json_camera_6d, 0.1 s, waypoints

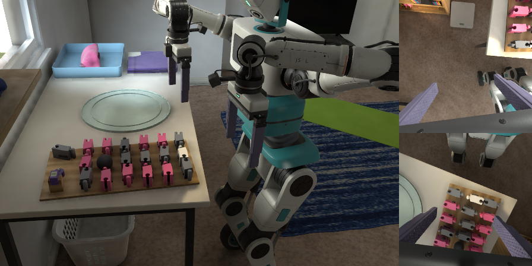R -71 -146 1265, -3 85 53, 34 51 -79, 128. L 109 36 980, -3 85 53, -34 -51 79, 128. Base. Camera 821, 3 -85 -53
{"right": {"position": [-0.071, -0.146, 1.265], "rotation": [0.940, -0.155, 0.304, 0.340, 0.507, -0.792], "gripper": 0.128}, "left": {"position": [0.109, 0.036, 0.980], "rotation": [-0.940, 0.154, -0.306, -0.340, -0.508, 0.791], "gripper": 0.128}, "base": [0.000, 0.000, 0.000]}

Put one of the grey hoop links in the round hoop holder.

{"right": {"position": [-0.070, -0.146, 1.264], "rotation": [0.940, -0.154, 0.304, 0.340, 0.507, -0.792], "gripper": 0.128}, "left": {"position": [0.109, 0.036, 0.980], "rotation": [-0.940, 0.155, -0.305, -0.340, -0.507, 0.792], "gripper": 0.128}, "base": [0.003, 0.000, 0.121]}
